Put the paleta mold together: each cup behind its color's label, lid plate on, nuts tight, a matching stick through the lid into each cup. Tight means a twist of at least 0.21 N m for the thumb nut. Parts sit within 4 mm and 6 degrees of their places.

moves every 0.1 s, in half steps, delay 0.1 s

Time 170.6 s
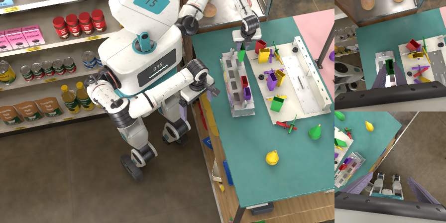C560 R515846451500600500424500435128e450790415 L575894565497597526599500511024e545803611

L498520499
L500506500
hold
hold
hold
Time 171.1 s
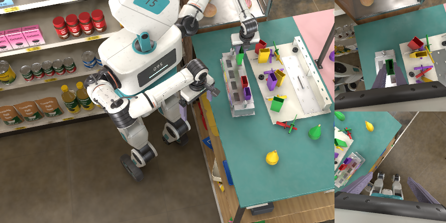C560 R515846451500600500424500435128e450790415 L574898565497597525599500511024e546804610

L502506501
L502514501
L502516501
L500516500
L500526500
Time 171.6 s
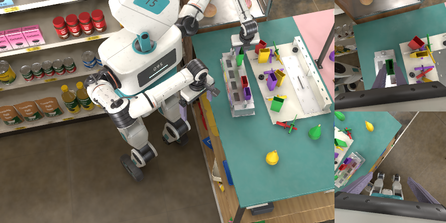C560 R515846451500600500424500435128e450790415 L574901565497597526599500511024e547805610

L500538500
L500544500
L501548498
L500542500500500500500
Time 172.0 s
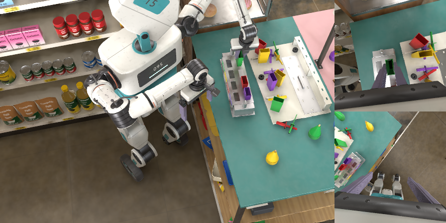C560 R515846451500600500424500435128e450790415 L574908565497597526599500511024e551807609

L500530500
L500516500
hold
hold
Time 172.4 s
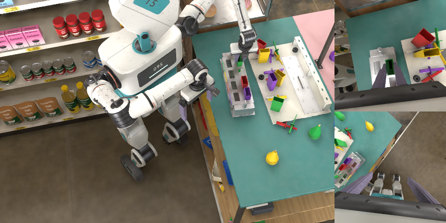C560 R515846451500600500424500435128e450790415 L574915565497597526599500511024e554810607

hold
hold
L500500500500500500515
hold
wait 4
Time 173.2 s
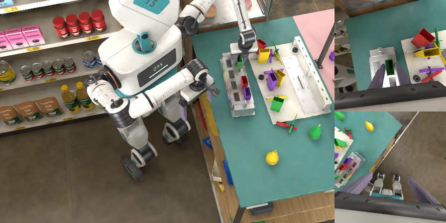C560 R515846451500600500424500435128e450790415 L574915565497597526599500511039e554810607

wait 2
L501486498
L501468498
L504450499498498499500e478490512
L513440504496492499509
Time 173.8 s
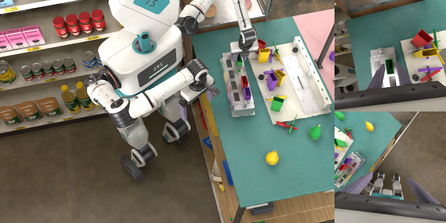C560 R515846451500600500424500435128e450790415 L574912564497597526599500511039e553809608

L537446524492474493500
L560458543485456489500
L569472555478446489500
L574482560478442489500
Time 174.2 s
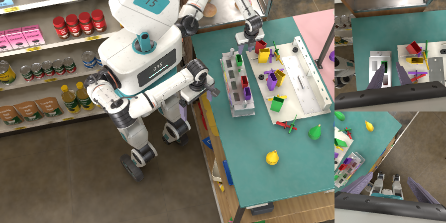C560 R515846451500600500424500435128e450790415 L582900569497598518595497530049e543803612

L576488561480444492500
L574494558483452495500
L563510555490470497500
L549524544
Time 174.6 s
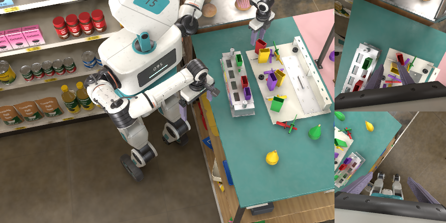C560 R515846451500600500424500435128e450790415 L599897583499600501575500566048e537803615

L530530526501498498500
L510528509
L502516501
L498506499
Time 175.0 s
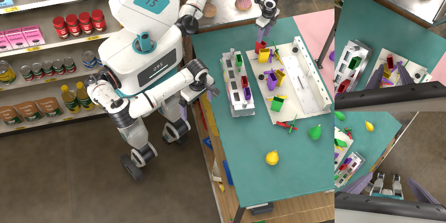C560 R515846451500600500424500435128e450790415 L606903589500600499571501570048e541806614

hold
hold
hold
L501514498
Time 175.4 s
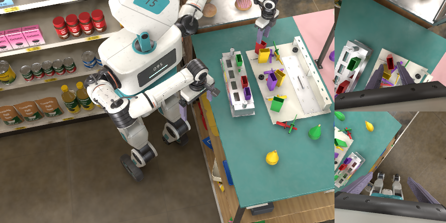C560 R515846451500600500424500435128e450790415 L605904589500600500571500570048e541806614

L502530499500502500500
L502538499
L500538500
L500534500
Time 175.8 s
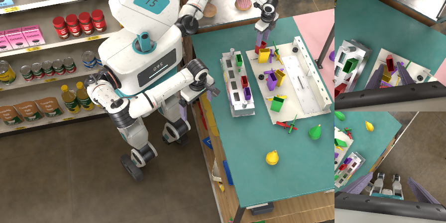C560 R515846451500600500424500435128e450790415 L606910589500600500572500569048e543808614

L500526500
L500514500
L500504500
hold
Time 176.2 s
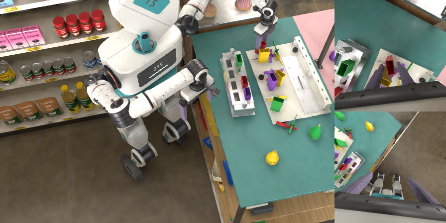C560 R515846451500600500424500435128e450790415 L606915589500600500572500570048e545810613

L500500500500500500473
hold
hold
hold
hold
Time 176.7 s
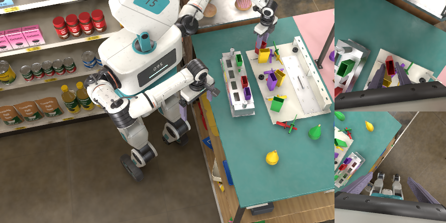C560 R515846451500600500424500435128e450790415 L606915589500600500572500570027e546810613

hold
hold
L500500500500500500496
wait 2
L500482500
L500460500
L500436500
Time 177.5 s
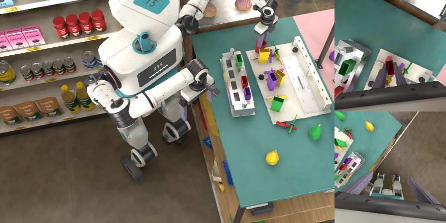C560 R515846451500600500424500435128e450790415 L606912589500600500572500570024e545809613

L500418500500502500500
L497402497500510500500e470484510
L492392491500516500500
L484392478500520500500
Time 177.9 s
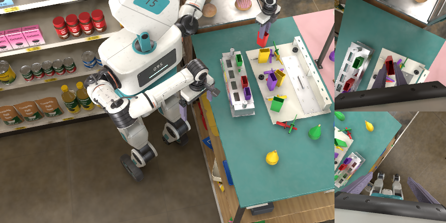C560 R515846451500600500424500435128e450790415 L605893588501600500575499566024e539805615

L474402461499526502500
L461424438499528502500
L447450419499528502500
L442482411499526502500
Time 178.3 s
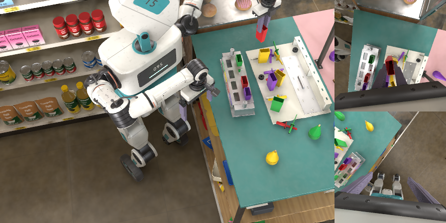C560 R515846451500600500424500435128e450790415 L598873578501600500587499550024e534801616

L439506406499526502500
L437522405499528502500
L439532406498528501500
L441538407498526501500
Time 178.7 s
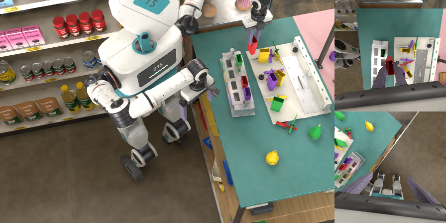C560 R515846451500600500424500435128e450790415 L585875557500600501595499531024e536801615

L440540408498524501500
L442546411498522501500
L446552417498516501500
L455558430498510501500
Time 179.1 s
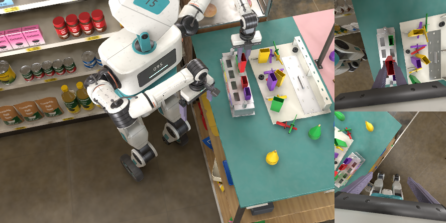C560 R515846451500600500424500435128e450790415 L572884538500600501599500514024e548806610

L466560448
L480552471
L493540488
L499522498
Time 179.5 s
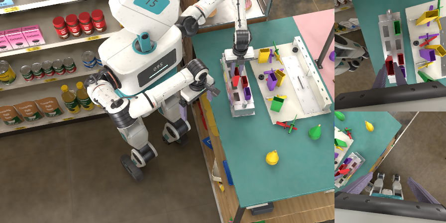C560 R515846451500600500424500435128e450790415 L565896528500600500599500511024e561818603

hold
hold
hold
hold
L502506501
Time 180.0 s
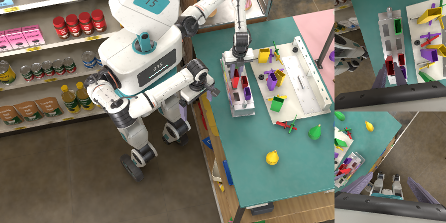C560 R515846451500600500424500435128e450790415 L565898528500600499599500511024e562819602

L502512501501502502500
L500516500
L500518500500500500500
L500526500
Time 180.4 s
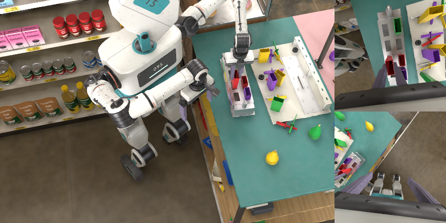C560 R515846451500600500424500435128e450790415 L565901528498600500599501510024e562820602

L500536500
L500546500
L500548500
L500542500
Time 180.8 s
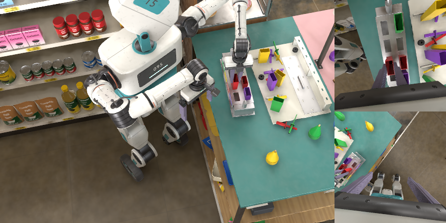C560 R515846451500600500424500435128e450790415 L565910528499600500599501510024e564822601

L500530500
L500516500
hold
hold
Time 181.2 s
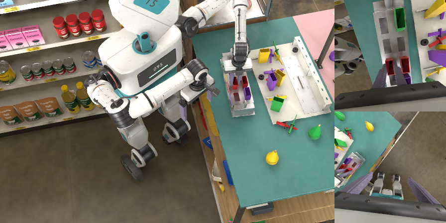C560 R515846451500600500424500435128e450790415 L565915528499600500599501510024e565825599

hold
hold
L500500500500500500515
hold
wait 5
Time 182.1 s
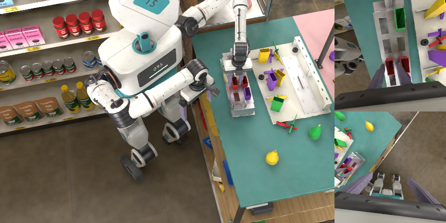C560 R515846451500600500424500435128e450790415 L565915528499600500599501510039e565825599

hold
L500484500
L500466500
L510450495500502500500
L527442485498506501534
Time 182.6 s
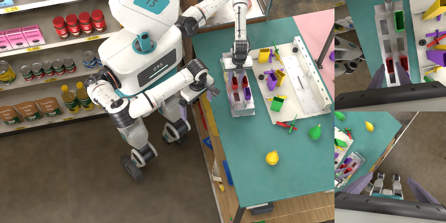C560 R515846451500600500424500435128e450790415 L566910528499600500599501510039e564823600

L555452471491516503500
L576466458486526504500
L588476452484530504500
L591482450482532503500
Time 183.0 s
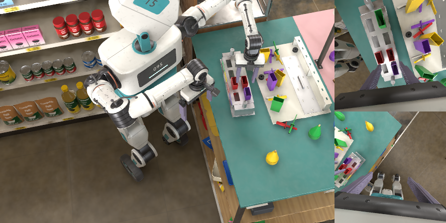C560 R515846451500600500424500435128e450790415 L579901520496600492600504495073e565825599

L591486450481534500500
L591488448482534499500
L593492449484530497500
L591498450487524496500e529552432
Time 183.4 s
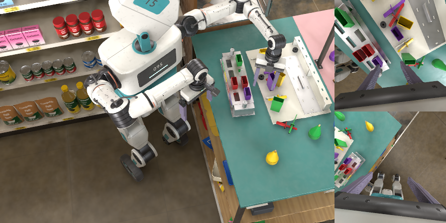C560 R515846451500600500424500435128e450790415 L599897509490598480595503470073e571838591

L583510454490514497500
L568522462
L539530476
L514530490
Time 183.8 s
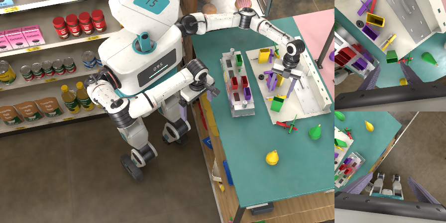C560 R515846451500600500424500435128e450790415 L615900500488596476592501461073e577848576

L503520497
hold
hold
hold
hold
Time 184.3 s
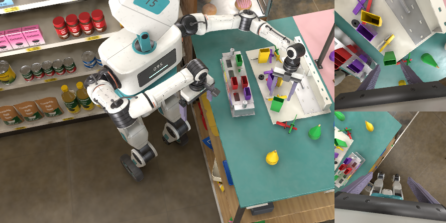C560 R515846451500600500424500435128e450790415 L616904499490596476592500461073e577850574

L499516498501500498500
L499530496
L499538496501500498500
L499538496
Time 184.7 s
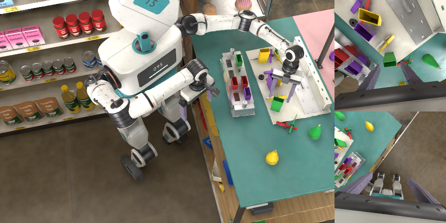C560 R515846451500600500424500435128e450790415 L616908499490597476592500461073e577851574

L497532495
L499526496
L499516498
hold
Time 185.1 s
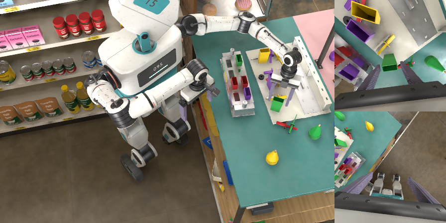C560 R515846451500600500424500435128e450790415 L616914498491597476592499462073e576854573

hold
L499498502500500500473
hold
L500500500
hold
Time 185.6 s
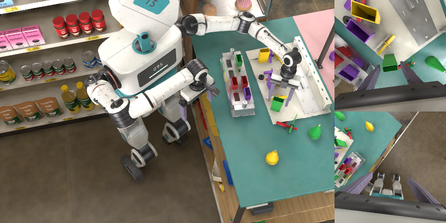C560 R515846451500600500424500435128e450790415 L615915498491597476592499462072e576854574

hold
hold
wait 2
L500484500
L500466500
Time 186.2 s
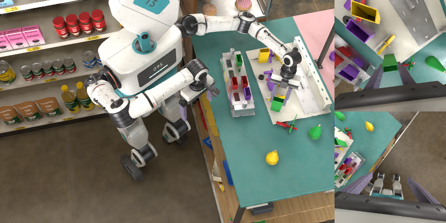C560 R515846451500600500424500435128e450790415 L615914498491597476592499461051e576854573

L499444504
L493428508500504500500
L477422526502514501500
L461424547502524499500
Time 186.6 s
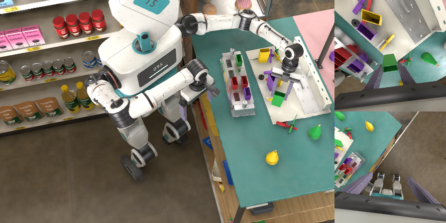C560 R515846451500600500424500435128e450790415 L614901499491597477591499459051e577850574

L447436565502534499500
L435452574504542501500
L430466579504546501500
L429476583502546501500
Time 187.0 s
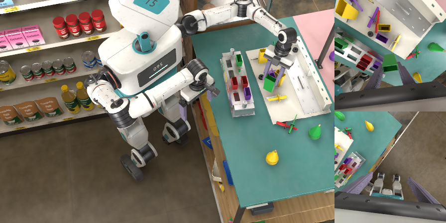C560 R515846451500600500424500435128e450790415 L602888514487597482577499436051e573841586

L428482585501546502500
L428484585501546502500e437398562
L428486585501544504500e432412552
L428490585501544504500e427428547
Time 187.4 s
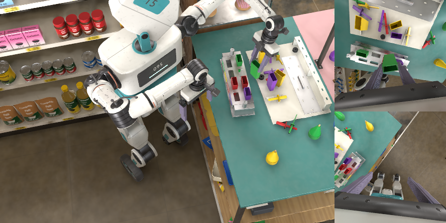C560 R515846451500600500424500435128e450790415 L586884533481598489550500414051e561819603

L428496585499544504500
L428502585499542504500
L431516581501534504500
L437530577501526504500
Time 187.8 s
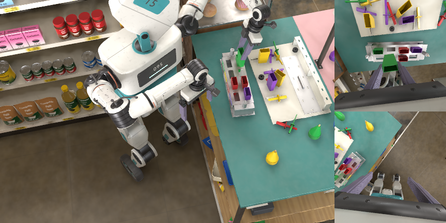C560 R515846451500600500424500435128e450790415 L570884551477597495520500402051e544805613

L453546557499514504500
L470558535499506502500
L486552517
L496538507
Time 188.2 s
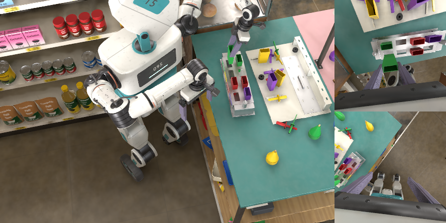C560 R515846451500600500424500435128e450790415 L561895562474596497511500401051e532801617

L499520502
hold
hold
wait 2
L500506500
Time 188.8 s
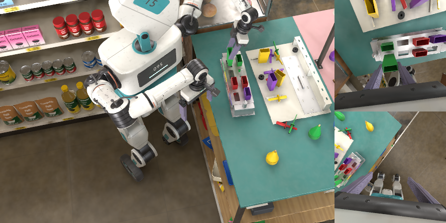C560 R515846451500600500424500435128e450790415 L561898562474597497511500401051e533802616

L500512500498498499500
L500516500
L502518501
L500526500
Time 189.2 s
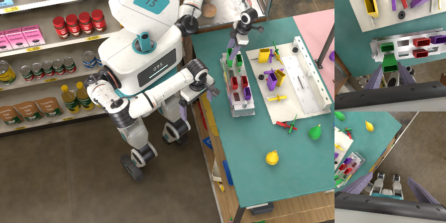C560 R515846451500600500424500435128e450790415 L561900562474597496512499401051e534802616

L500536500
L500544500
L500548500
L500540500
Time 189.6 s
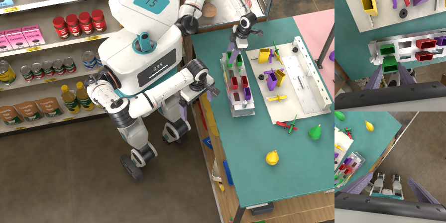C560 R515846451500600500424500435128e450790415 L561908562474597496512499401051e538804615

L500528500
L500516500
hold
hold
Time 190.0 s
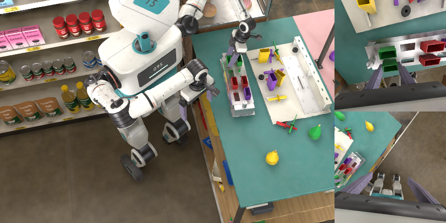C560 R515846451500600500424500435128e450790415 L560915563474597496512499401051e541806614

hold
hold
L500500500500500500515
hold
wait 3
